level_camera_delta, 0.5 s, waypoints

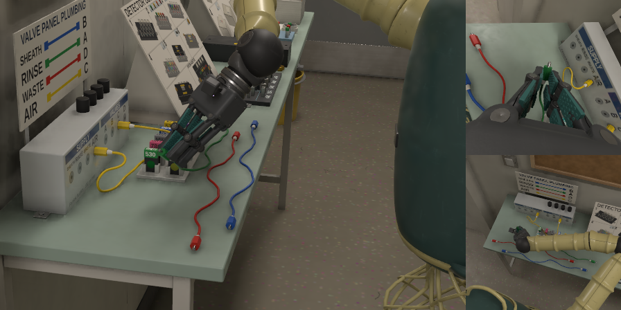R -80 529 1286, -62 72 -30, -63 -23 74, 13. Camera 628, 2 38 92, 100 -4 0

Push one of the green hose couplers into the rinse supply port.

R448498496454534465487
